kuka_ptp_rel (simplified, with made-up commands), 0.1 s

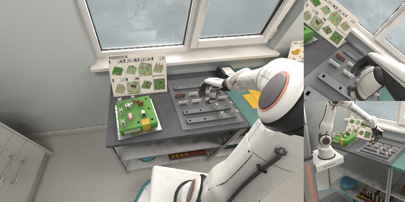R joints 20 11 117 39 36 -86, 608 -90 130, 0 1 -100, 94 33 0, 49, tips 21 31 177, 34 101 178, 9 101 178, -14 57 94, -30 55 85. Torso joints 501. Base. Camera 18 167 744, 64 9 -76, 14 -99 0

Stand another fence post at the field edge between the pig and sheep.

PTP_REL {A1 2.18, A2 1.83, A3 -1.93, A4 -0.33, A5 1.26, A6 -1.60}
